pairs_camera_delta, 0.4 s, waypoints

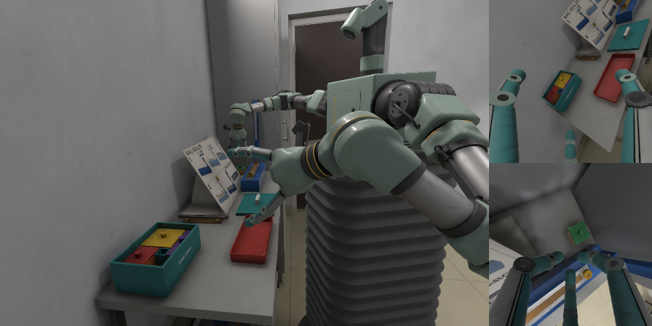R -37 -75 1384, -1 76 65, 91 -26 32, 26, tips 0 -21 147, 18 11 146, -18 10 146. L 25 44 515, -58 29 76, 77 -10 63, 142, tips 0 82 147, 71 -41 147, -71 -41 147. Base. Camera 1279, -6 -97 -24

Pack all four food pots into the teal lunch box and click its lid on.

R: position x=+9 y=+49 z=+120 rotation rx=-26.2 ry=-4.3 rz=-10.6 grip=-1 index index_x=+0 index_y=+0 index_z=+0 middle middle_x=+0 middle_y=+0 middle_z=+0 | L: position x=+0 y=-1 z=+1 | base forward=+0 left=+0 turn_left=+0.0
